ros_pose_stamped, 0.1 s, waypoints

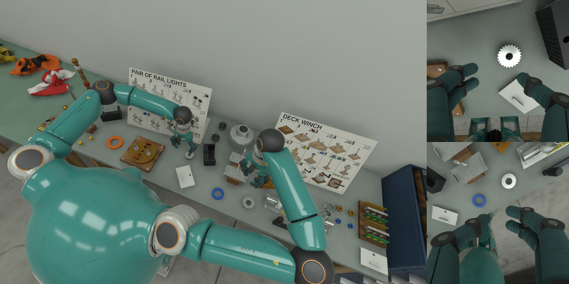R 309 -382 261, 1 0 -100, -43 -90 -1, 22, tips 0 -20 145, 12 19 146, -12 19 146. L 423 -59 82, -1 0 -100, -14 -99 0, 54, tips 0 36 145, 12 -36 147, -12 -35 147. Base. Camera -61 -318 954, 54 14 -83, 36 -93 9
right_pose: {position: {x: 0.3093, y: -0.3820, z: 0.2615}, orientation: {x: -0.975, y: 0.222, z: -0.005, w: 0.001}}
right_gripper: {position: 0.0219}
right_thumb: {thumb_x: 0.0000, thumb_y: -0.0202, thumb_z: 0.1453}
right_index: {index_x: 0.0115, index_y: 0.0191, index_z: 0.1461}
right_middle: {middle_x: -0.0115, middle_y: 0.0186, middle_z: 0.1462}
left_pose: {position: {x: 0.4227, y: -0.0585, z: 0.0822}, orientation: {x: -0.998, y: 0.068, z: 0.007, w: 0.002}}
left_gripper: {position: 0.0545}
left_thumb: {thumb_x: 0.0000, thumb_y: 0.0362, thumb_z: 0.1454}
left_index: {index_x: 0.0115, index_y: -0.0356, index_z: 0.1466}
left_middle: {middle_x: -0.0115, middle_y: -0.0351, middle_z: 0.1468}
base: {forward: 0.0000, left: 0.0000, turn_left: 0.000}

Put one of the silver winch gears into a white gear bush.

right_pose: {position: {x: 0.3100, y: -0.3818, z: 0.2616}, orientation: {x: -0.975, y: 0.222, z: -0.005, w: 0.002}}
right_gripper: {position: 0.0218}
right_thumb: {thumb_x: 0.0000, thumb_y: -0.0203, thumb_z: 0.1453}
right_index: {index_x: 0.0115, index_y: 0.0190, index_z: 0.1462}
right_middle: {middle_x: -0.0115, middle_y: 0.0182, middle_z: 0.1461}
left_pose: {position: {x: 0.4303, y: -0.0834, z: 0.0542}, orientation: {x: -0.991, y: 0.131, z: -0.004, w: 0.001}}
left_gripper: {position: 0.0546}
left_thumb: {thumb_x: 0.0000, thumb_y: 0.0363, thumb_z: 0.1453}
left_index: {index_x: 0.0115, index_y: -0.0353, index_z: 0.1465}
left_middle: {middle_x: -0.0115, middle_y: -0.0355, middle_z: 0.1464}
base: {forward: -0.0001, left: 0.0000, turn_left: 0.000}
